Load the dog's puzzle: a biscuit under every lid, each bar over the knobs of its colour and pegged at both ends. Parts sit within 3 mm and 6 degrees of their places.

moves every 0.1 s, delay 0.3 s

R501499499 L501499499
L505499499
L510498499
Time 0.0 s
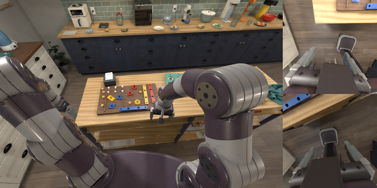C551 R528653325500600500600500491094e542543283 L395646327500600500600500492094e431543289 E505550

L521498498
L534498498
L545498499
L552498499
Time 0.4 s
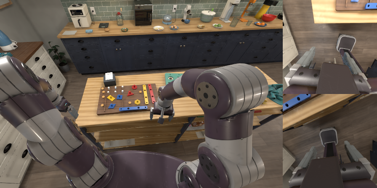C551 R528653325500600500600500491094e542543283 L399646327500600500600500492094e434542288 E505550

L556499498
L557499499
L556499498
L555499498
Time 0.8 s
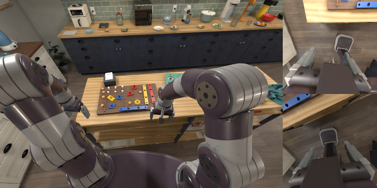C551 R528653325500600500600500491094e541543283 L419646327499600500600501492094e444539285 E505550

L550499498
L543499499
L533500499
L522500499
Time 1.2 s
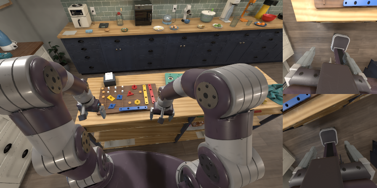C551 R528653325500600500600500491094e541543283 L441646327499600500600501492094e452537281 E505550

L512500499
hold
hold
hold
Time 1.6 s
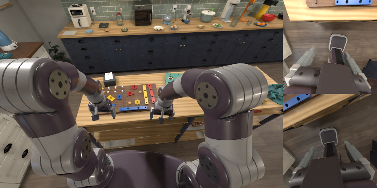C551 R528653325500600500600500491094e541543283 L450646327499600500600501492094e455537281 E505550

hold
hold
L501499498
hold
hold
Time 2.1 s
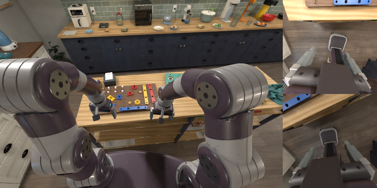C551 R528653325500600500600500491094e541543283 L451646327500600500600500492094e455537281 E505550

hold
B500499502
B500498506
B500496512
B501494519
